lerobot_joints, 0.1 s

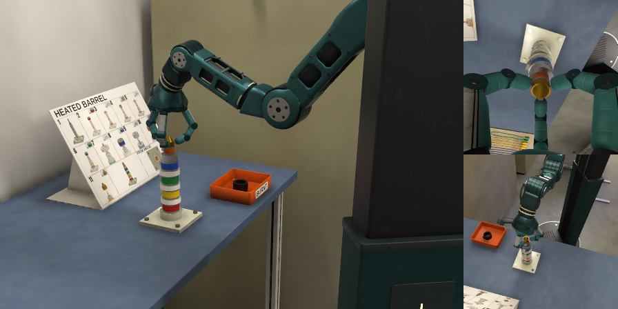R joints -55 31 85 -7 -77 -169, 393 424 206, 0 1 -100, -73 -69 -1, 30, tips 0 -24 137, 20 12 136, -21 12 136. Torso joints 840. Base. Camera -1011 436 652, 94 -11 -32, -12 -99 0
{"j1.pos": -55.0, "j2.pos": 31.2, "j3.pos": 85.5, "j4.pos": -7.5, "j5.pos": -77.1, "j6.pos": -169.4, "grip.pos": 21, "thumb_x.pos": 0.0, "thumb_y.pos": -23.6, "thumb_z.pos": 136.7, "index_x.pos": 20.1, "index_y.pos": 11.6, "index_z.pos": 135.9, "middle_x.pos": -20.5, "middle_y.pos": 11.8, "middle_z.pos": 136.2, "t1.pos": 839.7, "forward.pos": 0.0, "left.pos": 0.0, "turn_left.pos": 0.0}

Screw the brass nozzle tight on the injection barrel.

{"j1.pos": -55.1, "j2.pos": 31.3, "j3.pos": 85.4, "j4.pos": -7.8, "j5.pos": -77.4, "j6.pos": -169.1, "grip.pos": 19, "thumb_x.pos": 0.0, "thumb_y.pos": -21.0, "thumb_z.pos": 136.7, "index_x.pos": 18.2, "index_y.pos": 10.9, "index_z.pos": 136.4, "middle_x.pos": -18.5, "middle_y.pos": 11.0, "middle_z.pos": 136.6, "t1.pos": 839.7, "forward.pos": 0.0, "left.pos": 0.0, "turn_left.pos": 0.0}
